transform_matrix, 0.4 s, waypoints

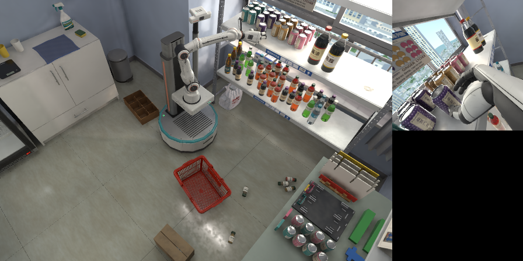R 264 579 1141, -23 92 -33, 97 24 0, 44, tips 21 34 176, 33 99 178, 9 99 178, -14 57 94, -30 56 84. Base. Camera 1283 -1087 2333, -43 40 -81, 68 73 1
matrix: -0.076 0.971 -0.225 0.264 0.322 0.238 0.916 0.579 0.944 -0.003 -0.331 1.141; gripper: 0.044; thumb: 0.021 0.034 0.176; index: 0.033 0.099 0.178; middle: 0.009 0.099 0.178; ring: -0.014 0.057 0.094; little: -0.030 0.056 0.084
base: 0.000 0.000 0.000

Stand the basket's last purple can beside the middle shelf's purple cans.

matrix: -0.068 0.977 -0.201 0.260 0.336 0.212 0.918 0.588 0.939 -0.006 -0.343 1.140; index: 0.033 0.100 0.178; little: -0.029 0.056 0.084
base: 0.000 0.000 0.001
